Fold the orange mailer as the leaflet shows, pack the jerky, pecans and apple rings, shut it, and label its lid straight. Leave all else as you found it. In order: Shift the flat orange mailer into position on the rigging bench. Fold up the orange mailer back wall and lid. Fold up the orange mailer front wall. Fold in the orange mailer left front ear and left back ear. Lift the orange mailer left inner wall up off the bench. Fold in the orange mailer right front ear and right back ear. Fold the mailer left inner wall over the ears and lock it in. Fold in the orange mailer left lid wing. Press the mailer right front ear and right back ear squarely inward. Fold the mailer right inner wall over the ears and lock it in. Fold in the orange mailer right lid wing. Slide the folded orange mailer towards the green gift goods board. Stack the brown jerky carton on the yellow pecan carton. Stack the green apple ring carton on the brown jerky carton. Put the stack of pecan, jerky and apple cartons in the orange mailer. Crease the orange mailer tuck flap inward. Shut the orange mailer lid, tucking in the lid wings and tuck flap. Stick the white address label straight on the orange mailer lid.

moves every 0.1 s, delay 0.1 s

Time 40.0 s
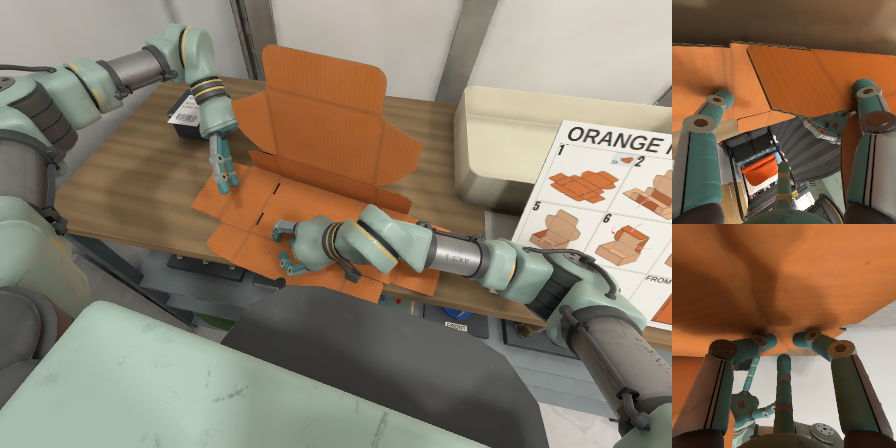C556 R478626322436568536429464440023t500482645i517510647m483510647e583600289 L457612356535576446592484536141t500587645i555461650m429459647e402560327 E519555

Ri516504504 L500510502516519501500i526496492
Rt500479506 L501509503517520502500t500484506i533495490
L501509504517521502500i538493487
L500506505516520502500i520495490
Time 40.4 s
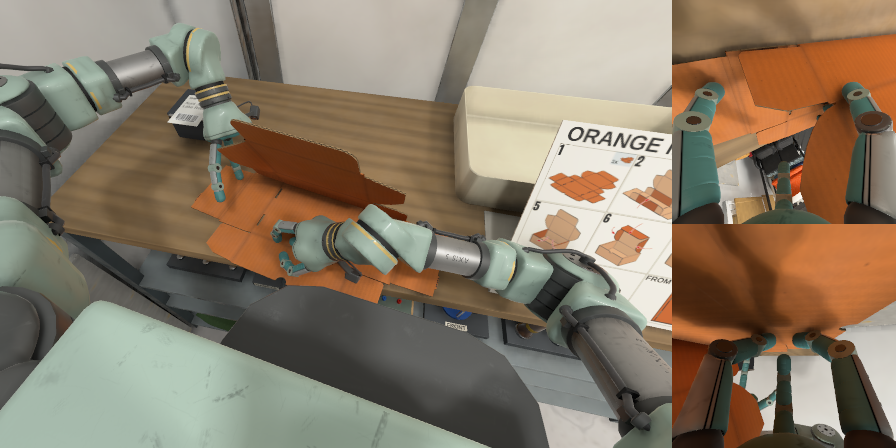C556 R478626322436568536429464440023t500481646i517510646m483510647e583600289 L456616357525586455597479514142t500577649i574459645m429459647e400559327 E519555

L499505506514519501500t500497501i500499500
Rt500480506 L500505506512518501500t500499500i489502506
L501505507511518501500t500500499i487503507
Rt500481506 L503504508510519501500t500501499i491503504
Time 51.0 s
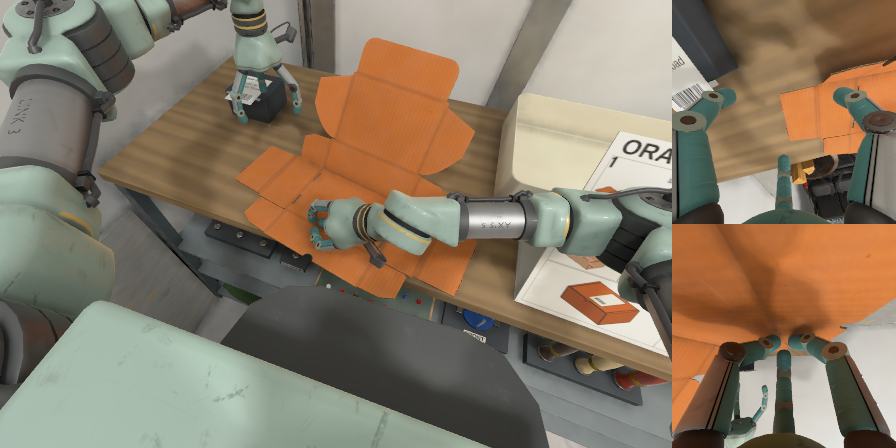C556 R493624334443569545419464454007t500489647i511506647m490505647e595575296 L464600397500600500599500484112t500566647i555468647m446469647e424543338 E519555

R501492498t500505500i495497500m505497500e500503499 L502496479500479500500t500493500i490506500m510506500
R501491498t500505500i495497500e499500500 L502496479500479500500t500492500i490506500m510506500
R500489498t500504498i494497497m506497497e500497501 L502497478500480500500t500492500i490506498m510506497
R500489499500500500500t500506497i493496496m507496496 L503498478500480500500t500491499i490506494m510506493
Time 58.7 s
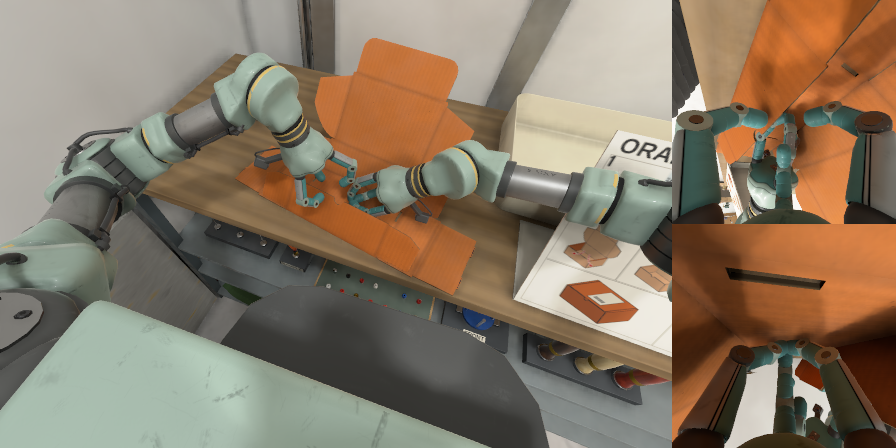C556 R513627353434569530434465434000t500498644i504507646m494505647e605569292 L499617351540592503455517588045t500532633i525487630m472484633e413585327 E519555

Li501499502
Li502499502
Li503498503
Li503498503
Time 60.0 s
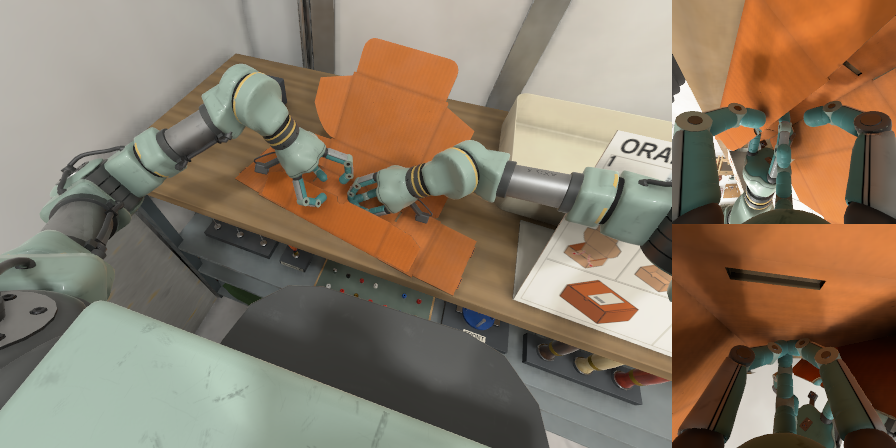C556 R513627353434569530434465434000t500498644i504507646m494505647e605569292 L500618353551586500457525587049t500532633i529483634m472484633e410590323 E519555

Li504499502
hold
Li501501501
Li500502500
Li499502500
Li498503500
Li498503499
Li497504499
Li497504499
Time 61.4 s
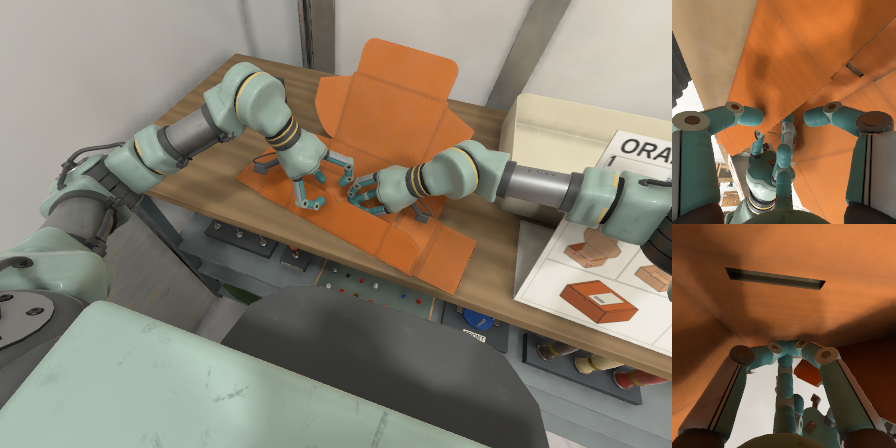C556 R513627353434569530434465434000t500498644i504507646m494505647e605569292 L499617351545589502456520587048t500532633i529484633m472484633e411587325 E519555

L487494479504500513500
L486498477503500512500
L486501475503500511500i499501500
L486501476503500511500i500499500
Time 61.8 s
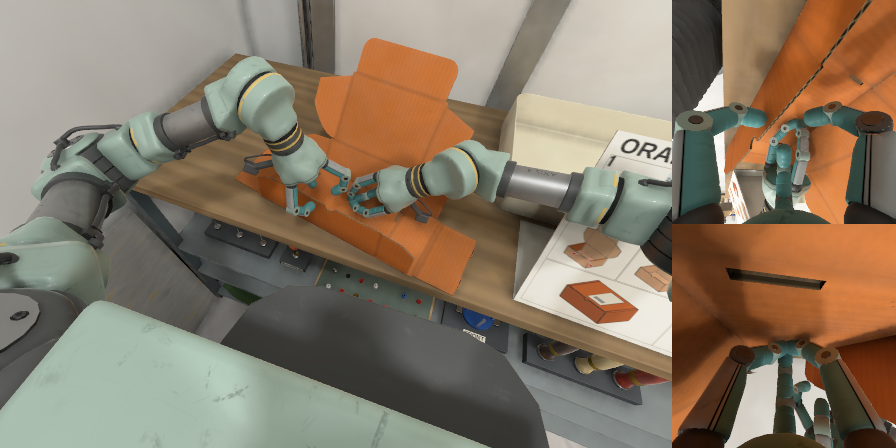C556 R513627353434569530434465434000t500498644i504507646m494505647e605569292 L494615344529596506453508588046t500532633i526486632m472484633e411580328 E519555

L488491482503500511500i501498501
R499509495 L491479490502501511500i502498501
R499504495 L492471497501503509500
R499499495 L489471503499506506500
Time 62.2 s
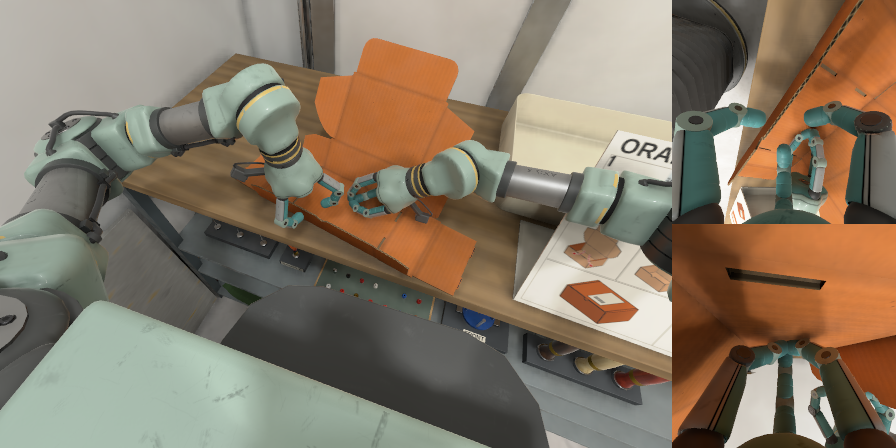C556 R513627352434569530434465434000t500498644i504507646m494505647e605569292 L489613337516598510453498588047t500532633i526485632m472484633e413574331 E519555

R499493496t500525481 L482476509497510500500
R498489495499501500500 L476481514495513494500
R496488493500504500500e501488502 L472485516493515491500
R494492489500508500500e501491501 L472486517492516490500
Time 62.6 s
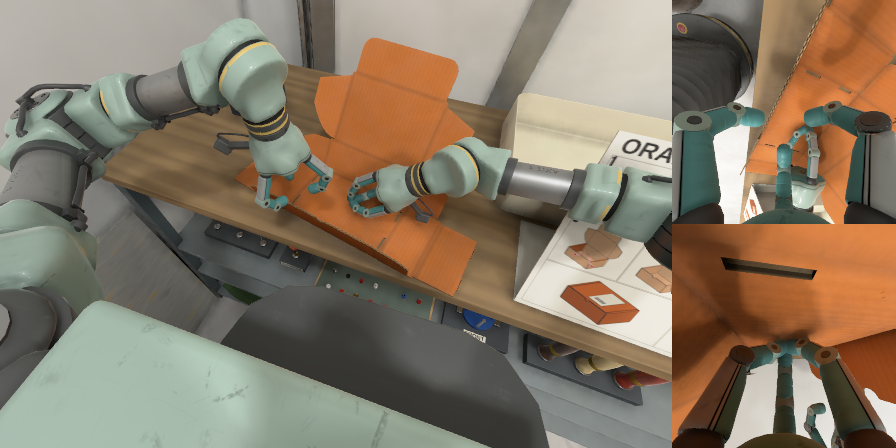C556 R513626351434570529434464434000t500497645i504506646m494505647e605567292 L482604339514599506463500593047t500532633i527485633m472484633e407566329 E519555

R493495487500511500500 L475488519492516490500
R493497486500512500500 L479489522493515489500
R495498490 L487491526493513488500
R498498495500504500500 L495493531493512487500
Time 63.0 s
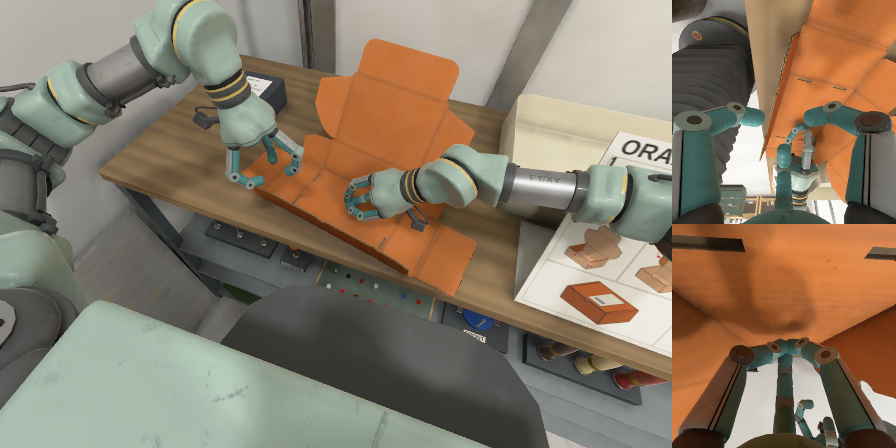C556 R511624348438570536426465443000t500497645i504506646m494505647e607566292 L474600347527596491484514598047t500532633i527485633m472484633e397565323 E519555

Rt500521485i471480474m531481472 L502496535492511485500
Rt500515490i478484482m524485481 L507498538492510484500
Rt500509494i485489489m517490488 L509499539492509484500
Rt500502498i493494496m509495495 L509498536493508485500
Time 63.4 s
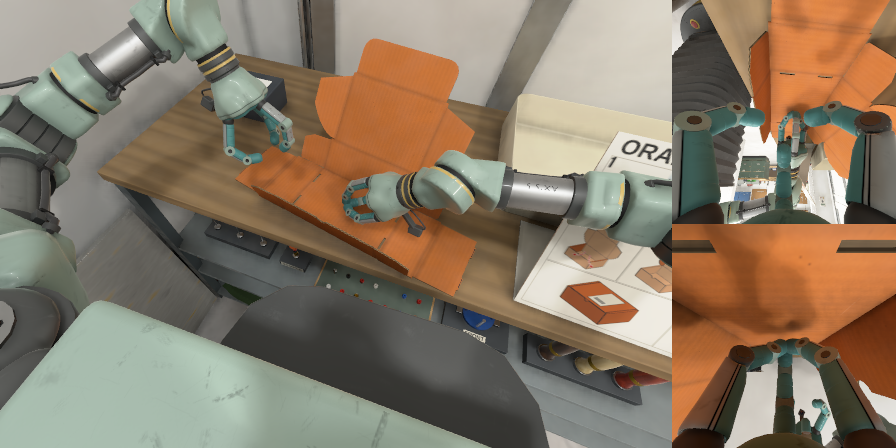C556 R510624347440570539424464446000t500497645i505506647m494505647e606567292 L473598359543587476502526597047t500532633i527485633m472484633e400565325 E519555

Rt500500499i497497498m505497497 L506498524496505490500
Rm505498497 L503498510
hold
hold
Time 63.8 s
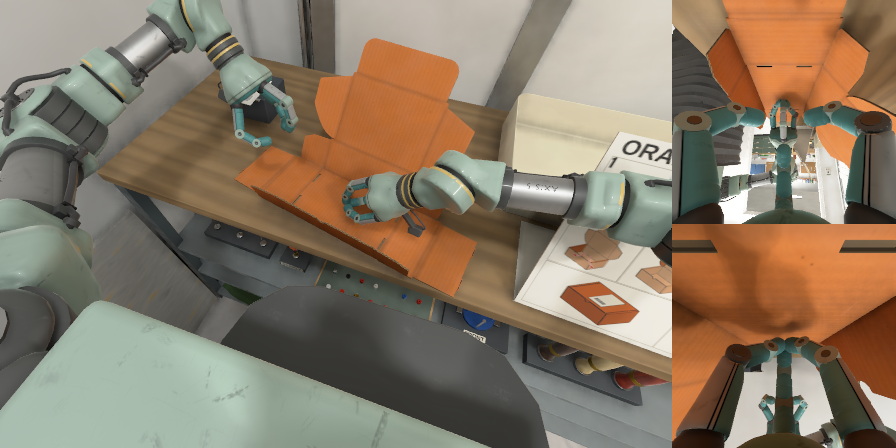C556 R510624346440570538424464446000t500494646i506505647m493504647e606567291 L476597369552578467513531594047t500532633i527485633m472484633e408565329 E519555

hold
hold
hold
R499499498 L500499498 B500500499
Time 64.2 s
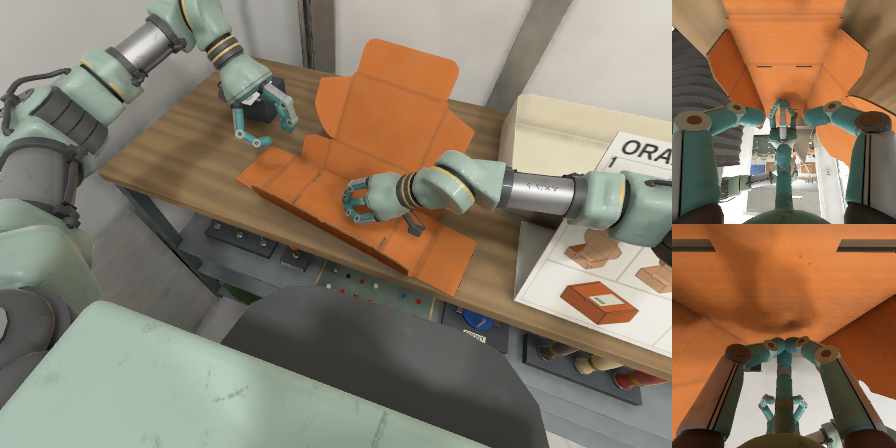C556 R510624347440570538424465445000t500494645i506505647m493504647e606567292 L476597369552579467513531594047t500532633i527485633m472484633e408565330 E519555

R497499497501499500500 L497499496 B501501496
R493498495501498500500 L492499493500499500500 B503502492
R490499494500497500500 L488499491500497500500e490507493 B504502488
R487499494500497500500 L485499489500496500500e485505490 B505503485
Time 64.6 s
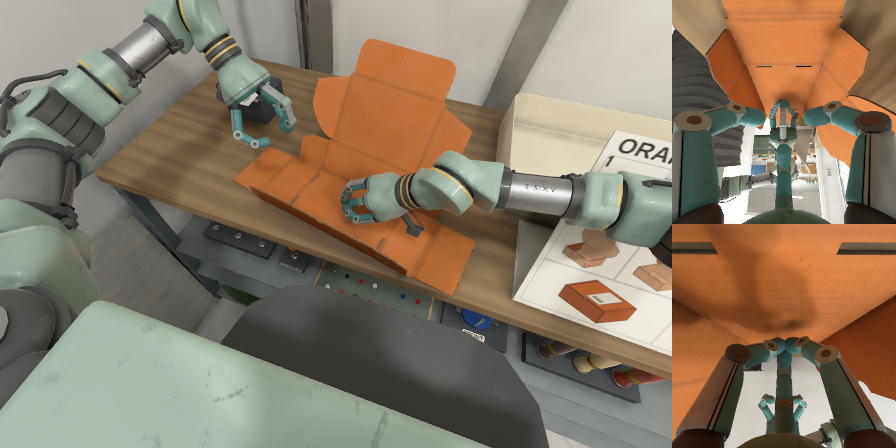C556 R509624346439570538425465444000t500494645i506505647m493504647e606567292 L474597368552579468513530594047t500532633i527485633m472484633e406565329 E519555

R486499492500496500500 L482498486500496500500e482506487 B507504482
R484498491500496500500 L480498484500496500500e479502485 B508504480
R483499490500495500500 L479499484500495500500 B507504479
R483499490500495500500 L480499483500495500500 B507504479
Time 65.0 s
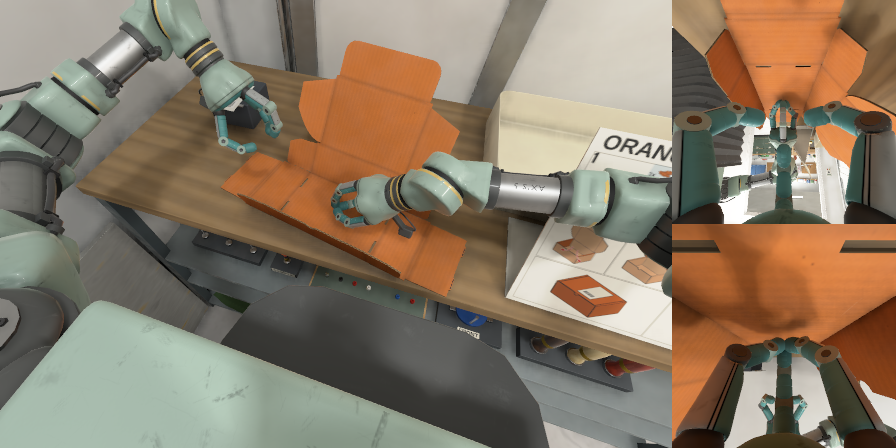C556 R504624344438570535427465441000t500494645i506505647m493504647e603567294 L468597364554579470508531595047t500532633i527485633m472484633e399567323 E519555

R484498489500495500500e490499506 L481497482500495500500 B507504480
R485499489500496500500e490498506 L482498484500496500500 B506504482
R488499491500496501500 L485498486500497500500 B505503484
R490499492 L488499488500497500500 B505502487
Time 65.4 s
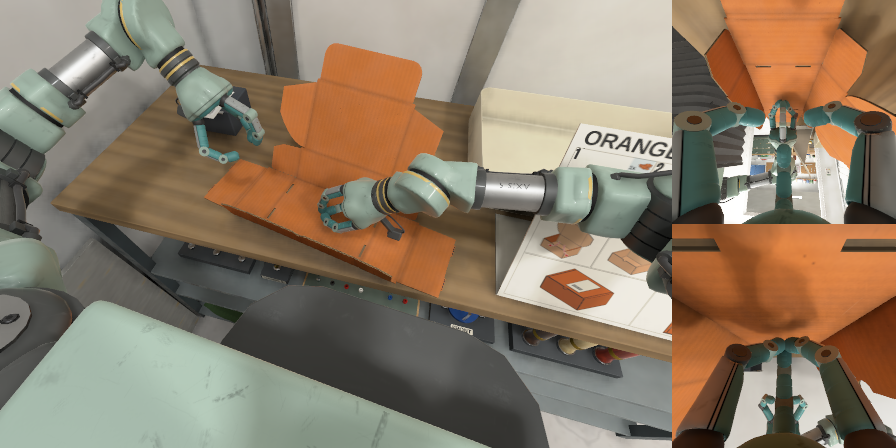C556 R497624340436570531431465436000t500494645i506505647m493504647e599567296 L460597358556579474501530595047t500532633i527485633m472484633e389566315 E519555

R493498494500498500500 L492499491 B504502491
R496498496 L496499495 B502501495
R498498497500499500500 L498498497
hold
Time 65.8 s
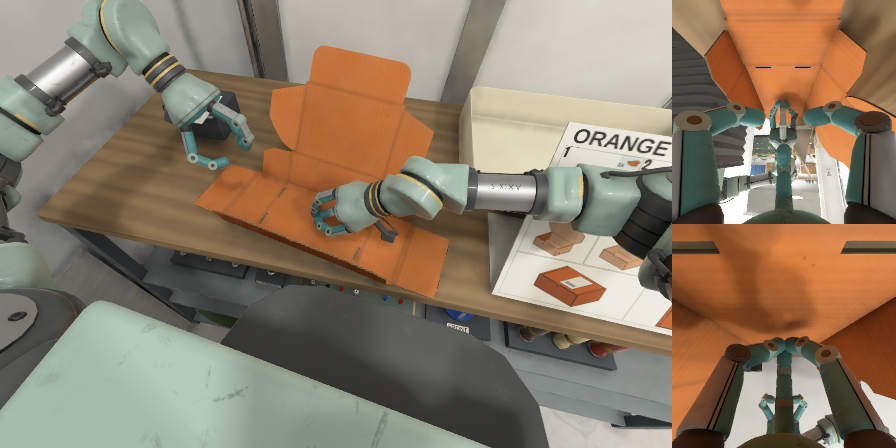C556 R494624338435570529433465435000t500494645i506505647m493504647e597567297 L457598355556579475499531595047t500532633i527485633m472484633e386566311 E519555

hold
R501499499
L501499499
hold
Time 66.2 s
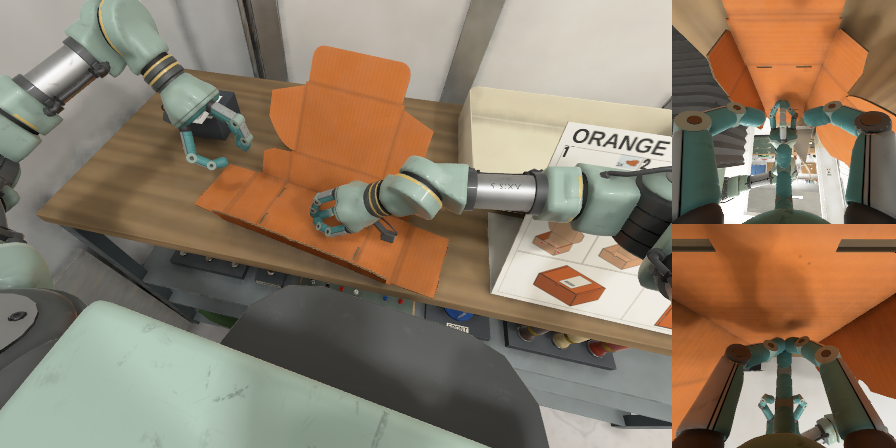C556 R494624338434570529433464434000t500494645i506505647m493504647e597567297 L456597355556579475499531595047t500532633i527485633m472484633e386566312 E519555

hold
hold
Lt500503502i503498502m497498502
Lt500521508i519489509m481489509
Lt500549507i544474509m456475509
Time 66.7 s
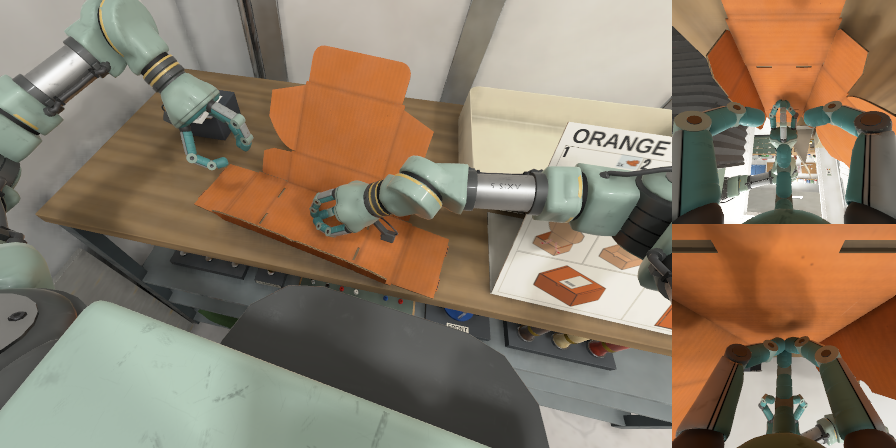C556 R494624338434570529433464434000t500494645i506505647m493504647e597567297 L457597355556579475499531595049t500533633i528484633m472484634e386566312 E519555

Lt500564495i558466496m442467496
Lt500551488i549472486m451472486
Rt500503499 Li528484485m473484485
Lt500512492
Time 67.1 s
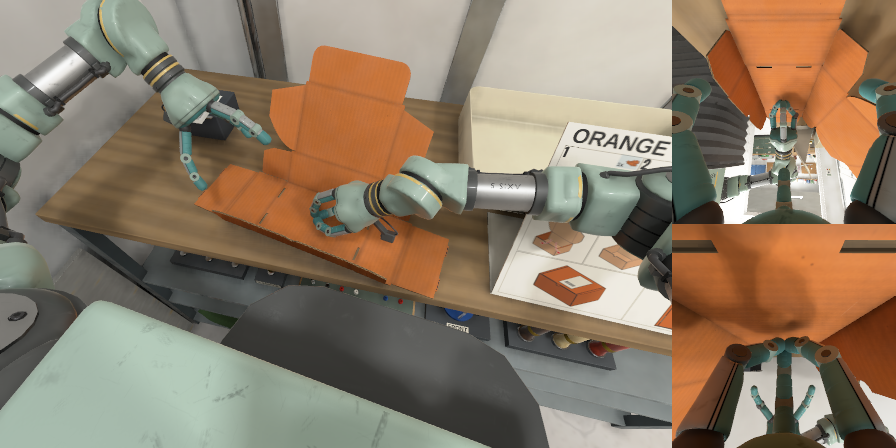C556 R494624338434570529433464434000t500494645i506505647m493504647e597567297 L457597355556579475499531595142t500597634i585451637m415451637e386566312 E519555

hold
Lt500503498
R501501498 L500506500499500497500m499500499
R502505498 L498520502496500491500
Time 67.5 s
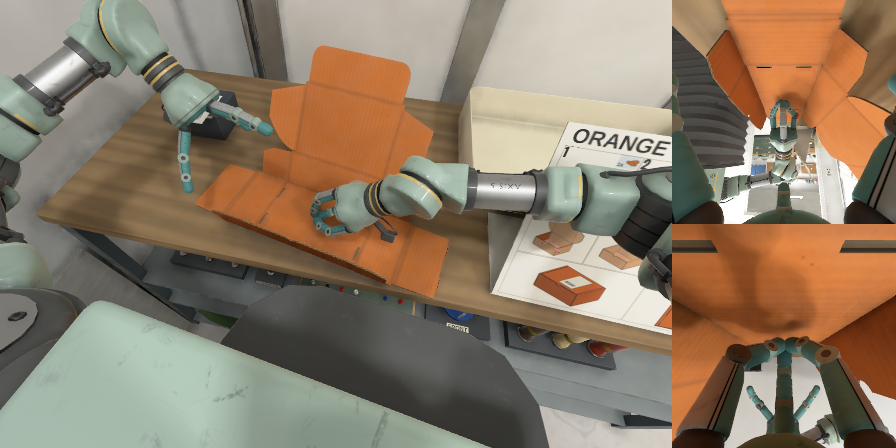C556 R494624338434570529433464434000t500494646i506505647m493505647e597567297 L457597355556579475499531595142t500608627i595445629m405445629e386566312 E519555

R502509498 L497533503494500486500
R501511498 L498539502493499485500
R501511498 L500537500494499487500
R501510498 L503533497495500489500
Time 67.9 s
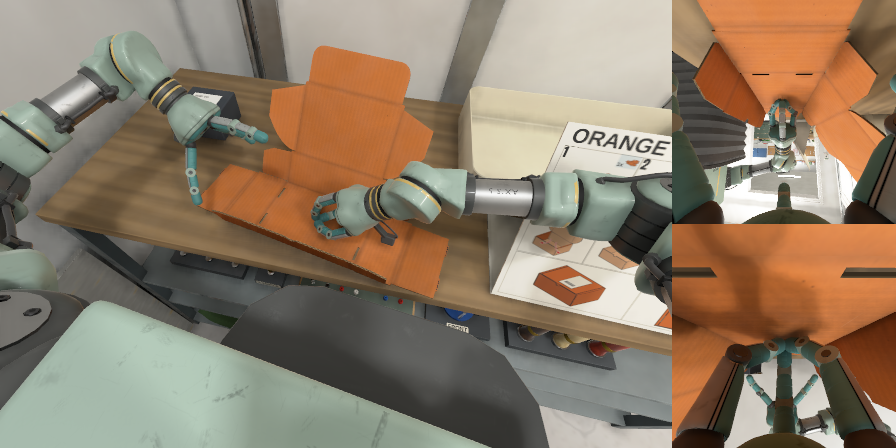C556 R494627338434569529434464434000t500495645i506506647m493505647e598570296 L456609357569566470504538593142t500609627i595445629m405445629e387574310 E519555

R501511497t500512494i484489488m519489487 L509524495496500490500
R500511497t500521486i472481474m531481473 L516512492496500491500
Rt500525481i467477466m537478464 L517503492497500493500
Rt500524482
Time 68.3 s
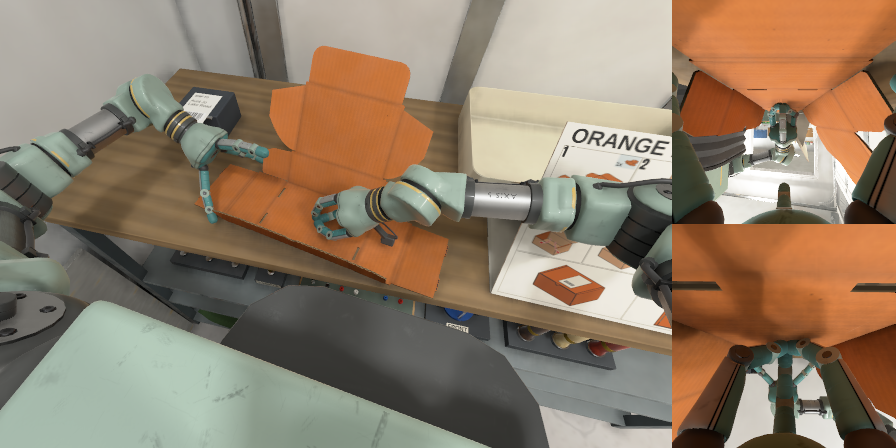C556 R495628339434569530434465434000t500498644i504508646m493506647e598571296 L459617355576556467509542590142t500609627i595445629m405445629e388579310 E519555

Ri468476467 L504498497
hold
Rm537478464
Ri468475467m537477464
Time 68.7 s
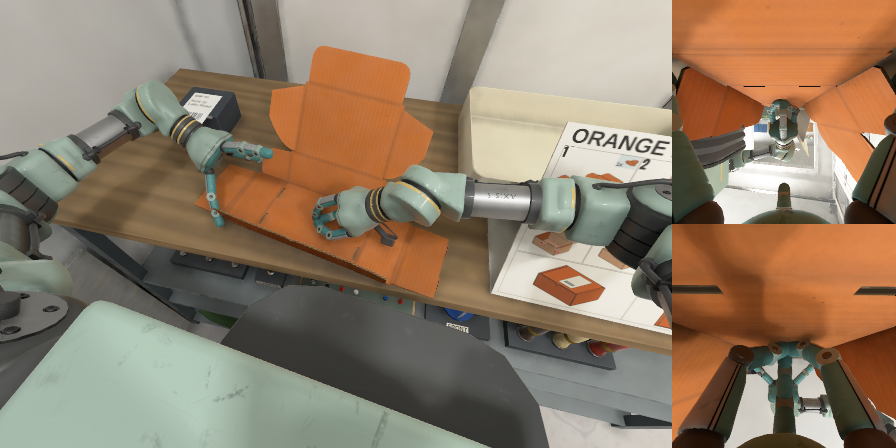C556 R495628339434569530434465434000t500499643i503508645m493505647e597572296 L461617354577553466511542590142t500609627i596445628m405445629e389580309 E519555

Lt500497502m503501502
L500497498t500499500m511506507
L498496498m512506508
L497495498m511506508
L497495499m510506508
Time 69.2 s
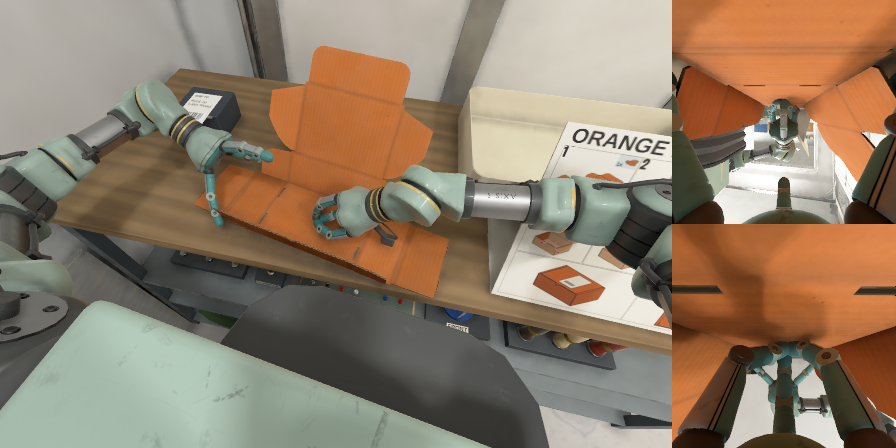C556 R495628339434569530434465434000t500499643i502508646m493505647e597572296 L461617354577553466511542590142t500608627i596445628m414450635e388580309 E519555

L498495499501500501500t500501500m509506508
L500496499501500502500m509506507
L501496499502500504500m510506505
L501496499502500504500m512507503
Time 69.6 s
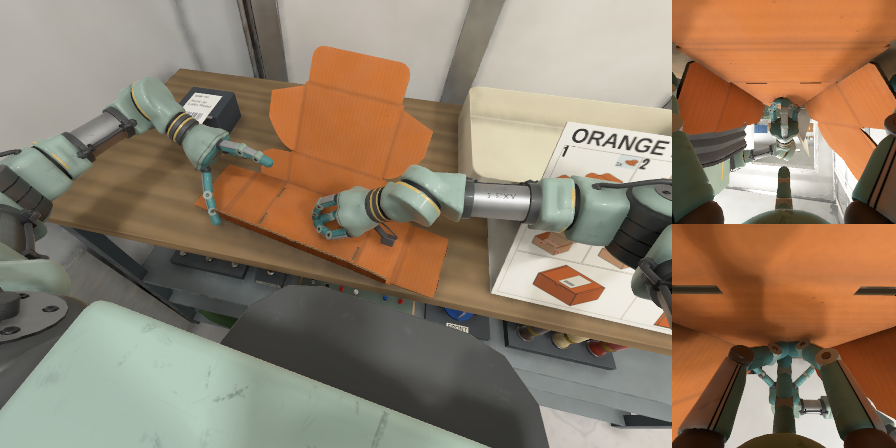C556 R495628339434569530434465434000t500499643i502508646m493505647e597572296 L460616354577554466510542590142t500609627i596445628m424456644e387579309 E519555

L501496499502500504500m510505501
L503497498501500504500m511506500
L504498497502500504500m510506500
L505499497502500503500m510506500
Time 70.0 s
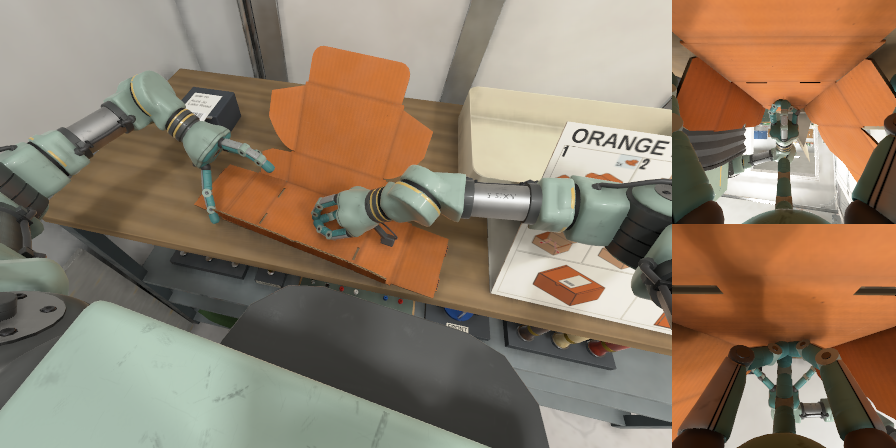C556 R495628339434569530434465434000t500499643i502508646m493505647e597572296 L460615354574559467508541591142t500609627i596445628m438464647e387578309 E519555

L505499497502500503500m510506500
L505499497501500503500m510506500
L505500497501500503500t500495504i493503506m506503501
L505500497501500503500t500495503
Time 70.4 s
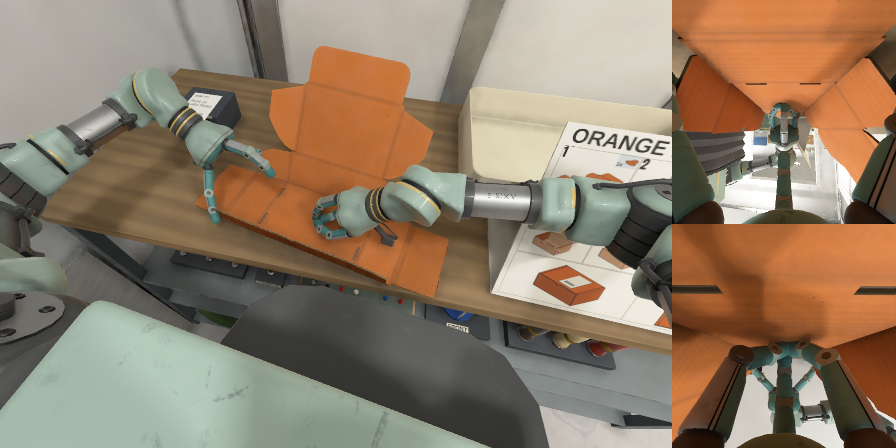C556 R495628339434569530434465434000t500499643i502508646m493505647e598572296 L461615354571563469506539592142t500609627i597446628m451472647e387577309 E519555

L505500497502500503500t500494504i491504507m503501500
Rt500523484 L505500497502500503500
L505500497501499502500i492502506
R499508496 Lt500499501
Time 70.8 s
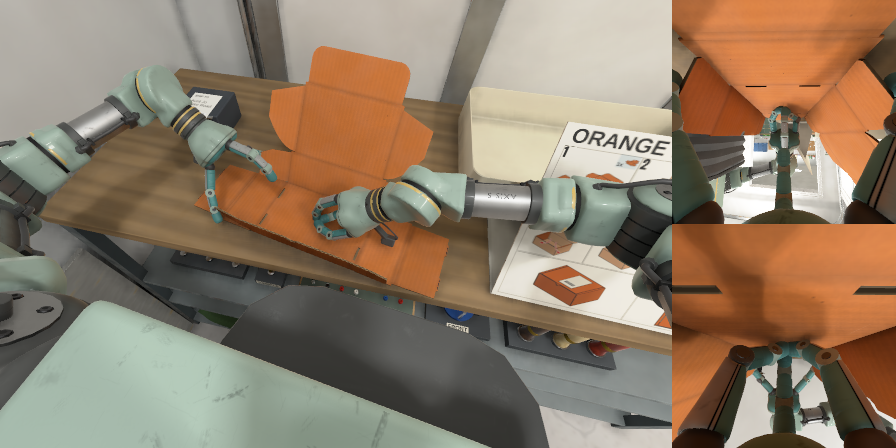C556 R495628339434569530434465434000t500500642i502509646m493505647e598571296 L462616353568567470505537593142t500605630i594448631m455473647e387576310 E519555

hold
hold
L505499497
L506499497i493501505
L506499496t501495504i488503507m503503500
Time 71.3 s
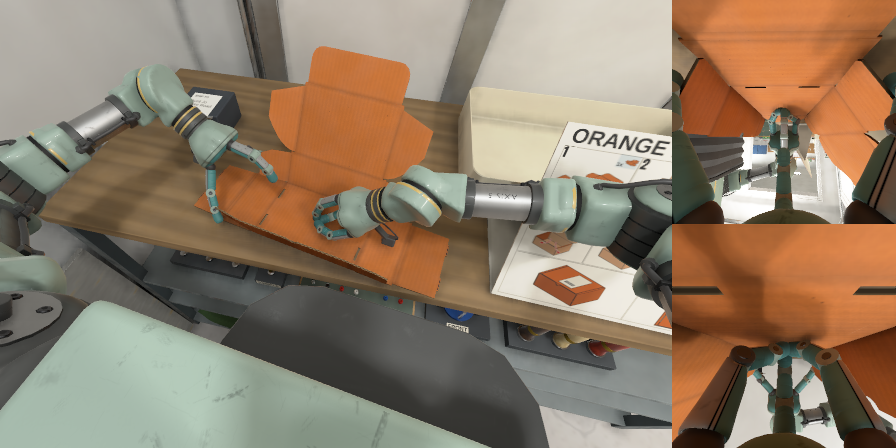C556 R495628339434569530434465434000t500500643i502509646m493505648e598571296 L462616353567568470504537593142t500605630i594448631m455474647e387576310 E519555

L507499496t501495504
L507500496t501495504m503502500
L508500496
hold
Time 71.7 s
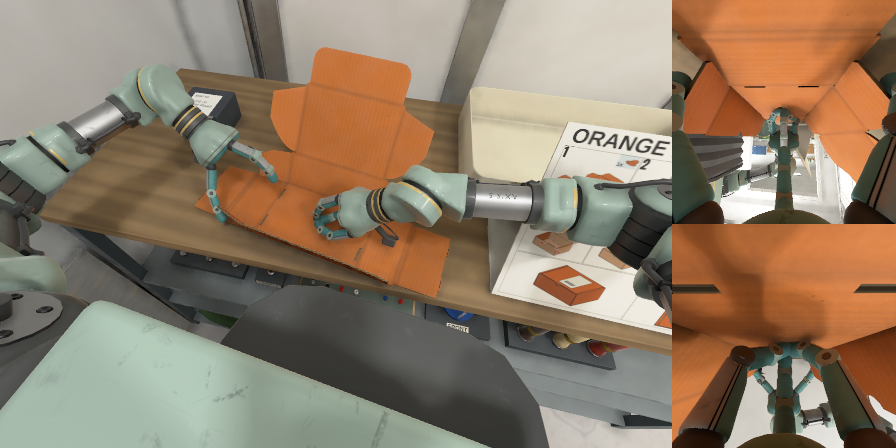C556 R495628339434569530434465434000t500500643i502509646m493505648e598571296 L463616353567568471503537593142t500603632i588450634m458476647e387576310 E519555

Lt500495504i497501503
hold
Lt500495503i499501501
Lt500495503
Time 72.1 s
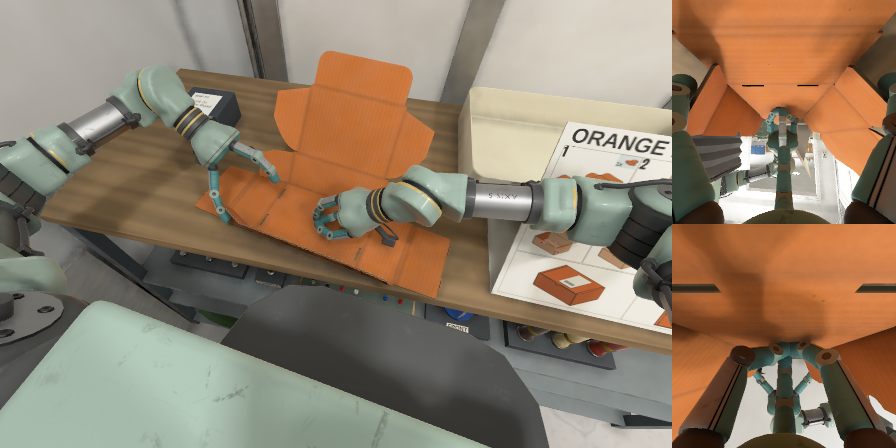C556 R495628339434569530434464434000t500500643i502509646m493505648e598571296 L464616353568568472503536593142t500603633i586450636m458476647e387577310 E519555

hold
hold
hold
hold
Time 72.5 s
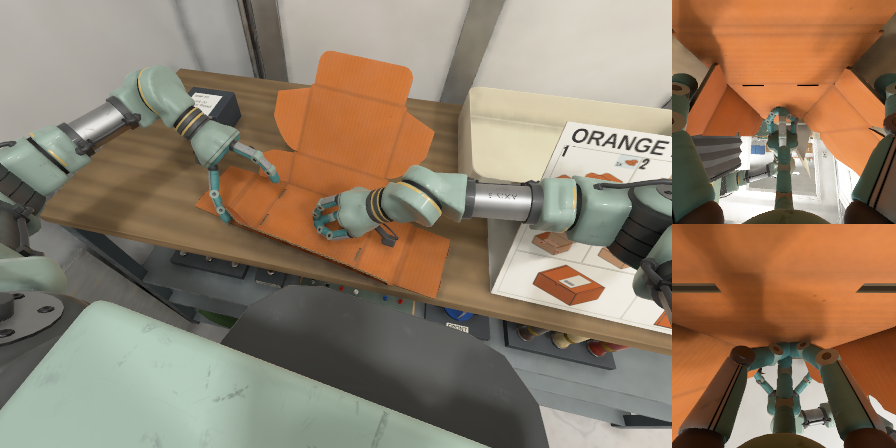C556 R495628339434569530434464434000t500501642i502509646m493505648e598571296 L464616353568568472503536593142t500600634i586451636m458476647e387577310 E519555

hold
Lt500487509i489506508m509505499
hold
Lt500487508i488507508m509505499
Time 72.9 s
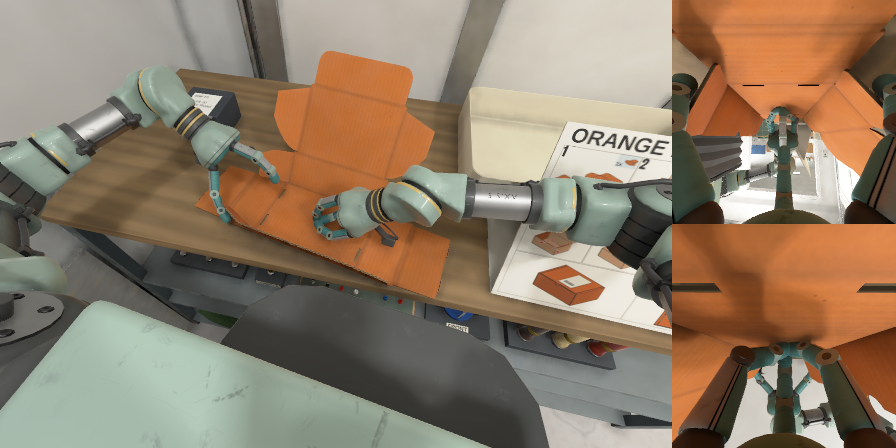C556 R495628339434569530434464434000t500501642i502509646m493505648e598571296 L464616353568568471503536593142t500597636i585452637m460477647e387577310 E519555

Lt500488507i487508508m509505499
Lt500489506i489507506m508505499
Lt500490505i490506506m507504499
Lt500490502i489506503m508505498
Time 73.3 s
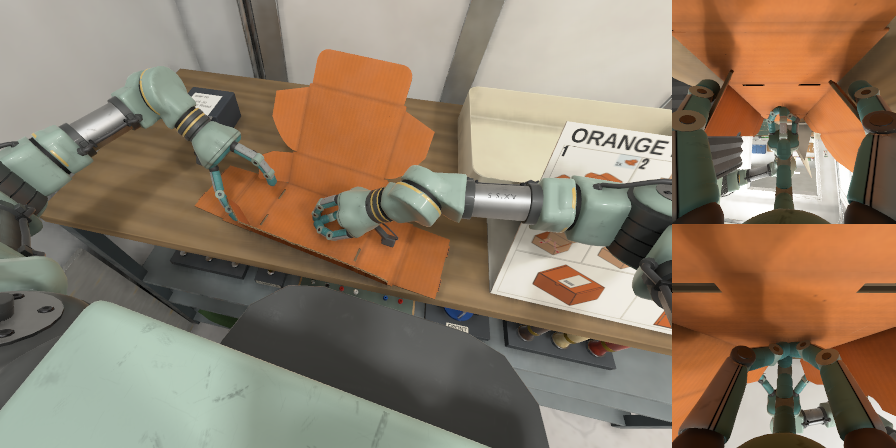C556 R495628339434569530434464434000t500501642i502509646m493505648e598571296 L464616353568567471504537593114t500581646i571460646m472484645e387577310 E519555

Lt500491501i488506503m508504498
Lt500491501i487507502m508505498
L503498498t500497501i497502501m502501500
L505497497t500504500i506498499m495497501
